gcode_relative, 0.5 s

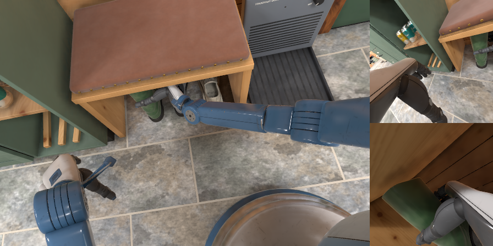R 861 -251 240, 81 55 -21, 58 -80 14, 130, tips 22 -7 177, 30 149 177, 6 139 178, -17 140 173, -40 140 149. L 664 111 418, 0 -1 -100, -100 0 0, 136, tips 21 15 175, 30 -148 177, 6 -149 178, -18 -150 173, -40 -147 146. Camera 284 -26 1112, 34 -21 -92, -79 -60 -15

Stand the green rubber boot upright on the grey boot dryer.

T1 G91 G1 X-9.8 Y10.3 Z13.1 A0.0 B0.0 C0.0 S113.8
T1 M100 (index) -0.3 -1.3 0.1
T1 M100 (middle) -0.1 -2.1 0.0
T1 M100 (ring) 0.0 -4.6 0.9
T2 G91 G1 X0.3 Y-0.3 Z0.0
